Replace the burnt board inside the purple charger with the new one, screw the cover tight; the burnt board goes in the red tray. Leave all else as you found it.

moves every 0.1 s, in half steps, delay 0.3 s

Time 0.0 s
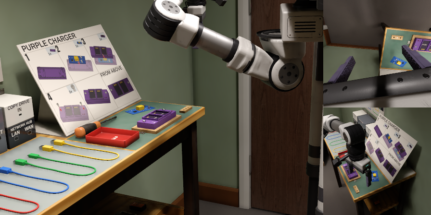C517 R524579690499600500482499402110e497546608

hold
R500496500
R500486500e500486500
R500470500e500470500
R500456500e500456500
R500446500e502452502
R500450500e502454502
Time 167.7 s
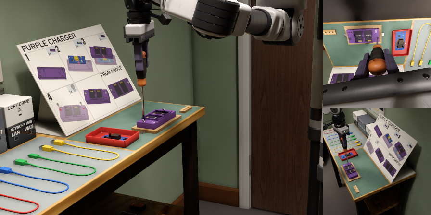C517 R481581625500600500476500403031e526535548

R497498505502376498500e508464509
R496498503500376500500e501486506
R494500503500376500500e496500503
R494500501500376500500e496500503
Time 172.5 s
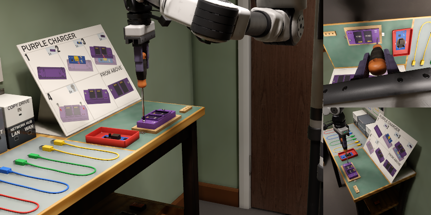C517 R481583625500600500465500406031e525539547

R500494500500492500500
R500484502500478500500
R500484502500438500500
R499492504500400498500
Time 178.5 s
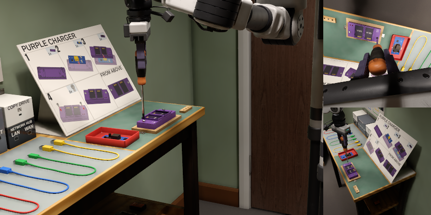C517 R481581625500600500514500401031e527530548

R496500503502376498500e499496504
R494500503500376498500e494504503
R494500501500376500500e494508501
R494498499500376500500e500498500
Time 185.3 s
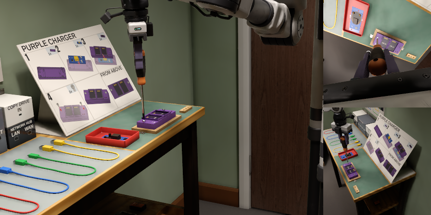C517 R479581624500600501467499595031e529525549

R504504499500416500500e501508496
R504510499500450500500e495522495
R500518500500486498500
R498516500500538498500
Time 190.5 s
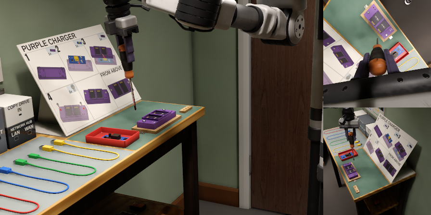C517 R465578634516598513564500423031e514535558

R430578492544468464500
R443580490541480470500
R466566492529488483500
R485548495515496493500
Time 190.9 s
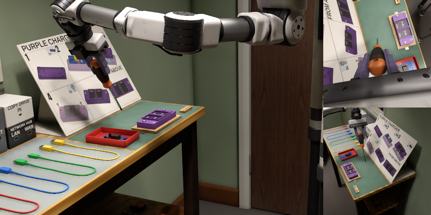C517 R447590635534581548585495448031e506553563

R491538485
R487542474500500500500
R483558464
R483568462
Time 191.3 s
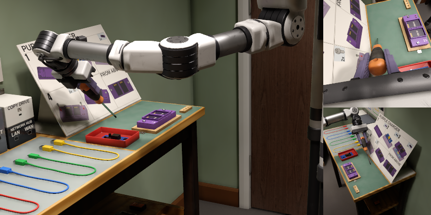C517 R442601633537570561587495452032e505564566

R486576466
R489574473
R495564483
R496552489
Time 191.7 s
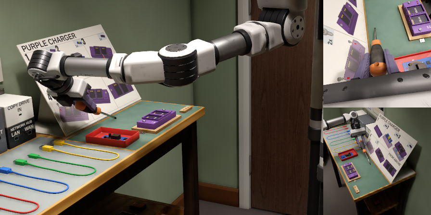C517 R439614626538569561587495452031e504570568

R499536492
R499524496496500503510
hold
R500504500
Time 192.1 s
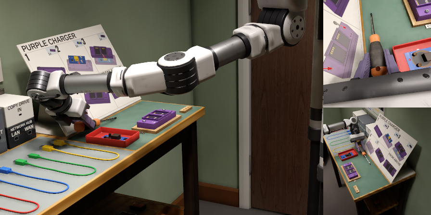C517 R438625623538570561587495452032e504575570

hold
hold
hold
hold
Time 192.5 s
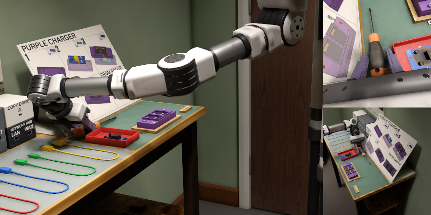C517 R438626623537570560588495452042e504575570

hold
R500488500
R500470500
R502448498
R507430495500500500518
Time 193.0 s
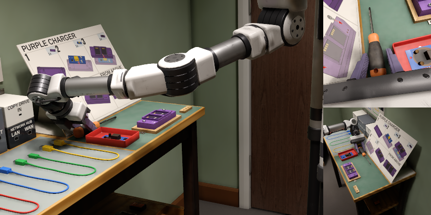C517 R438625623537571560588495452042e504575569

R524422488e518464464
R541422478e532464450
R555432468e548470439
R561442465
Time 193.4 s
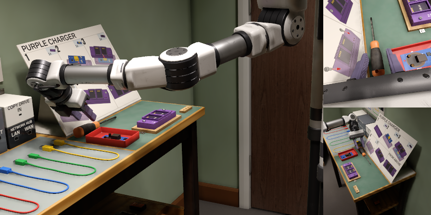C517 R440612622537571560588495452047e506569565

R550458473502500498500
R533472482
R517488491
hold
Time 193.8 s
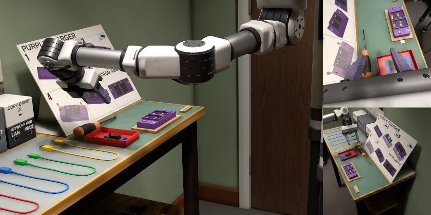C517 R451600615537571560588495452060e516564553

hold
hold
hold
hold
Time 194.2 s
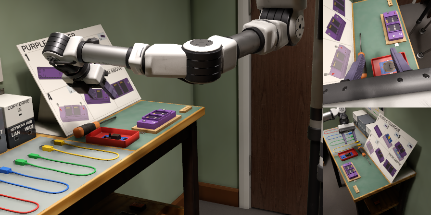C517 R453598614537571560588495452060e518563552

hold
hold
hold
hold
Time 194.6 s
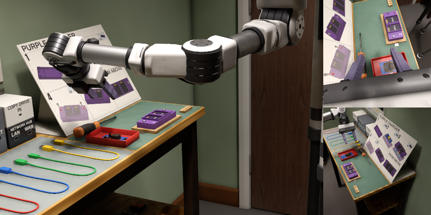C517 R453599614537570560588495452060e518564552

hold
hold
hold
hold
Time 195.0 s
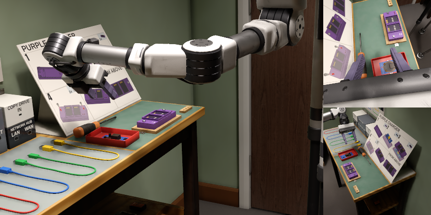C517 R453599614537570560588495452060e518564552

done
